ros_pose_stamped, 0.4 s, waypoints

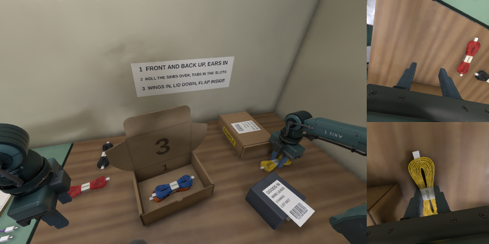R 418 -505 16, -2 0 -100, -100 -8 2, 26. L 346 207 152, 0 0 -100, 99 16 0, 48. Base. Camera 114 -22 535, 77 -20 -60, -25 -97 0
right_pose: {position: {x: 0.4183, y: -0.5048, z: 0.0165}, orientation: {x: 0.734, y: -0.679, z: -0.007, w: 0.007}}
right_gripper: {position: 0.0261}
left_pose: {position: {x: 0.3458, y: 0.2068, z: 0.1516}, orientation: {x: 0.649, y: 0.760, z: -0.002, w: 0.002}}
left_gripper: {position: 0.0480}
base: {forward: 0.0000, left: 0.0000, turn_left: 0.000}

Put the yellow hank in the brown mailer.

right_pose: {position: {x: 0.4175, y: -0.4938, z: 0.0992}, orientation: {x: 0.734, y: -0.679, z: -0.006, w: 0.006}}
right_gripper: {position: 0.0160}
left_pose: {position: {x: 0.3457, y: 0.2069, z: 0.1517}, orientation: {x: 0.649, y: 0.760, z: -0.002, w: 0.002}}
base: {forward: 0.0000, left: -0.0001, turn_left: 0.000}
